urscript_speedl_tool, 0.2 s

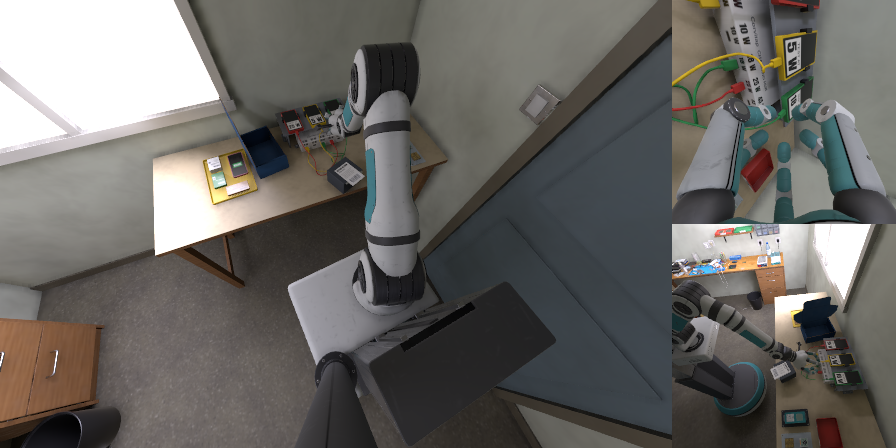R 6 671 859, -16 58 80, 71 -50 50, 42, tips 0 -29 146, 27 -9 147, 17 23 147, -17 24 146, -28 -9 146. Base. Camera 1696, 0 89 46, 100 0 0

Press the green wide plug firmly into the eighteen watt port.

speedl(in_tool([-0.094, -0.122, -0.009, 0.48, -0.57, -1.11]), a=5)
rq_move(187)
set_thumb([0.000, 0.000, 0.000])
set_index([0.000, 0.000, 0.000])
set_middle([0.000, 0.000, 0.000])
set_ring([0.000, 0.000, 0.000])
set_little([0.000, 0.000, 0.000])
set_base([0.000, 0.000, 0.00])
